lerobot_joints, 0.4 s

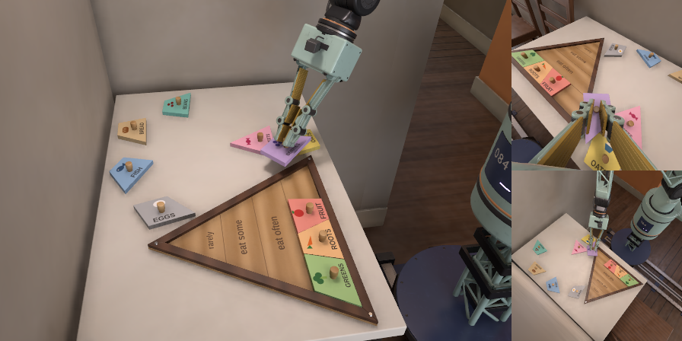R joints 32 45 141 -59 -35 -9, 598 -155 93, 45 30 -84, 57 -82 1, 14. Torso joints 153. Camera 787 665 698, -11 -75 -65, -99 14 0
{"j1.pos": 31.7, "j2.pos": 44.7, "j3.pos": 140.5, "j4.pos": -59.1, "j5.pos": -35.0, "j6.pos": -8.9, "grip.pos": 8, "t1.pos": 152.6}

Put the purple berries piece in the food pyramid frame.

{"j1.pos": 30.7, "j2.pos": 45.1, "j3.pos": 136.9, "j4.pos": -79.7, "j5.pos": -33.1, "j6.pos": -4.1, "grip.pos": 0, "t1.pos": 152.5}
